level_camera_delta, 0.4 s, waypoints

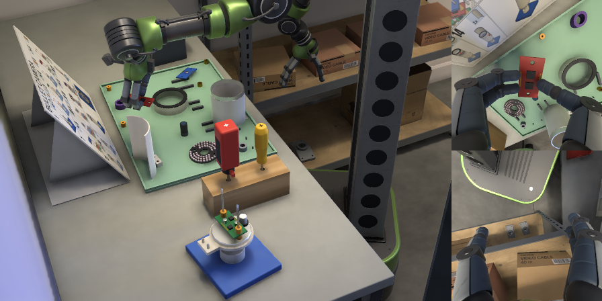R 215 1246 1901, -8 99 -15, -95 -12 -29, 126, tips 0 -75 146, 12 74 147, -12 74 147. L -258 917 1328, -10 99 5, 28 -2 96, 24, tips 0 23 129, 12 -17 131, -12 -17 130. Base. Camera 1902, -3 63 77, 100 4 0

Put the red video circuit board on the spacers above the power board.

R500500500i500500500m500500500 L508442447498426493485t500497499i500502499m500502499 B500500500
